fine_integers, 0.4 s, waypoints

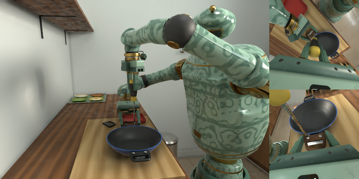R 468 -73 70, 5 82 -57, 100 -7 -1, 71. L 455 -64 242, -2 -1 -100, -42 91 0, 29. Base. Camera 621 698 384, -22 -96 -19, -97 22 -1
46793,-7311,7011,-17091,-15879,-8824,7126,45536,-6393,24239,6725,-30470,146,2874,0,0,0

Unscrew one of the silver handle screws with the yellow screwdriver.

46775,-7319,7053,-17087,-15879,-8834,6133,45645,-6638,23527,-713,-31237,202,21,18,22,6
